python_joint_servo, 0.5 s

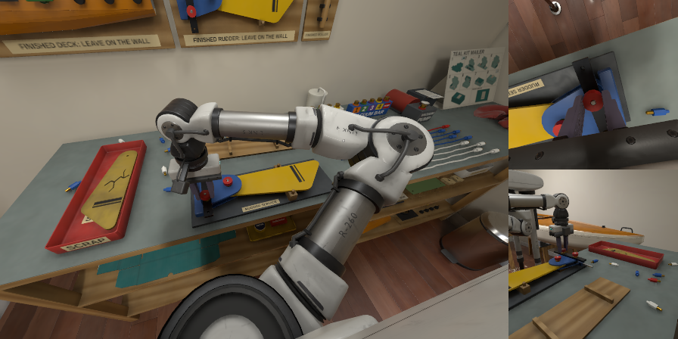R joints 67 110 -71 131 -63 90 73, 567 25 86, 0 0 -100, 10 100 0, 27. Torso joints 539. Base. Camera 248 -23 473, 68 -20 -71, -29 -96 0
arm.servo_j([1.172, 1.915, -1.242, 2.295, -1.101, 1.577, 1.277])
arm.gripper.move(0.027)
torso.move(0.539)
base.move(0.000, 0.000, 0.000)

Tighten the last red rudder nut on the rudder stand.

arm.servo_j([1.174, 1.920, -1.247, 2.294, -1.098, 1.570, 2.416])
arm.gripper.move(0.000)
